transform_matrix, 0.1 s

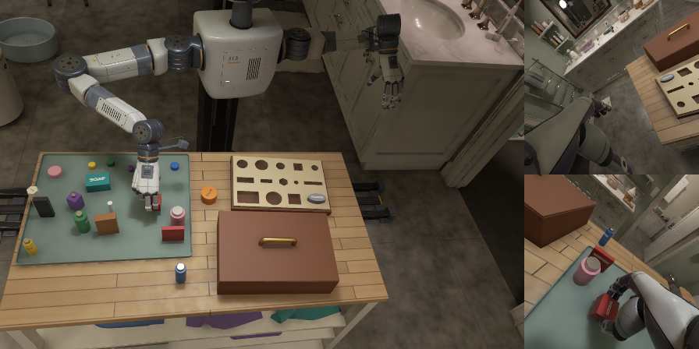R 491 -394 63, 0 0 -100, 96 -28 0, 37, tips 15 20 124, 24 72 125, 6 72 125, -10 40 60, -21 39 55. L 400 391 299, 0 0 -100, -100 0 0, 96, tips 15 12 123, 21 -106 124, 4 -106 125, -13 -107 122, -28 -104 102. Base. Camera 1244 -475 1153, -55 32 -77, 33 93 15
right matrix: 0.282 0.959 -0.002 0.491 0.959 -0.282 0.000 -0.394 0.000 -0.002 -1.000 0.063; gripper: 0.037; thumb: 0.015 0.020 0.124; index: 0.024 0.072 0.125; middle: 0.006 0.072 0.125; ring: -0.010 0.040 0.060; little: -0.021 0.039 0.055
left matrix: 0.000 -1.000 -0.001 0.400 -1.000 0.000 0.000 0.391 0.000 0.001 -1.000 0.299; gripper: 0.096; thumb: 0.015 0.012 0.123; index: 0.021 -0.106 0.124; middle: 0.004 -0.106 0.125; ring: -0.013 -0.107 0.122; little: -0.028 -0.104 0.102
base: 0.000 0.000 0.000

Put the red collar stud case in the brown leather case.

right matrix: 0.282 0.960 -0.002 0.497 0.960 -0.282 -0.001 -0.367 -0.001 -0.001 -1.000 0.107; gripper: 0.022; thumb: 0.016 0.035 0.121; index: 0.023 0.063 0.123; middle: 0.006 0.065 0.123; ring: -0.010 0.041 0.058; little: -0.021 0.039 0.054
left matrix: 0.000 -1.000 -0.001 0.400 -1.000 0.000 -0.001 0.391 0.001 0.001 -1.000 0.299
